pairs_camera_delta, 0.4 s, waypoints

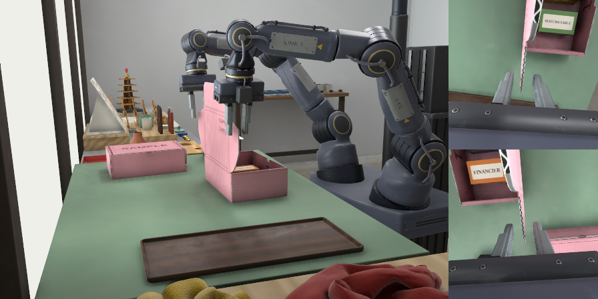R -76 -112 1355, 8 100 5, -95 9 -31, 30. L 31 -49 1052, -3 93 37, 95 -9 31, 30. Base. Camera 377, -2 -98 -21

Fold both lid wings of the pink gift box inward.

R: position x=+3 y=+2 z=-7 rotation rx=-0.4 ry=-0.4 rz=-0.3 | L: position x=-2 y=-2 z=+7 rotation rx=+0.2 ry=-0.1 rz=+0.0
